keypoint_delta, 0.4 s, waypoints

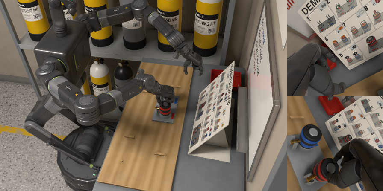R 53 1108 1063, 1 100 0, 93 -1 38, 17, tips 15 23 125, 15 66 124, 6 43 74, -10 40 66, -22 39 60. L 208 1063 1225, -1 100 0, -97 -1 23, 36, tips 15 -12 124, 15 -82 125, 6 -44 74, -10 -40 66, -21 -39 59. Base. Camera 2049, -4 70 71, 100 5 0

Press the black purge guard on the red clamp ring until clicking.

R501504499481501493513501506t501491500i500523501m500500500r500500500l500500500 L502501499504499500495499502t500500500i500500500m500500500r500500499l500500500 B500500500
